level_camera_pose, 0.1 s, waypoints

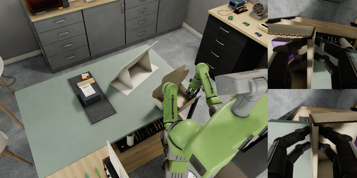R 439 1168 983, -8 99 -6, -78 -10 -61, 4, tips 19 -9 146, 18 11 146, -18 11 146, -18 -9 146. L 248 1169 832, 8 99 6, -78 10 -62, 4, tips 19 9 146, 18 -11 146, -18 -11 146, -18 9 146. Base. Camera 2075, 1 75 67, 100 -1 0
R610792496492599494422490439004t500500500i500500500m500500500r500500500 L562792458508599506422510438004t500500500i500500500m500500500r500500500 B500500500

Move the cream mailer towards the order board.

R610790496491599495422489438000t500514494i500481491m500481491r500518491 L562790458508600506421510439000t500487494i500520491m500519491r500483492
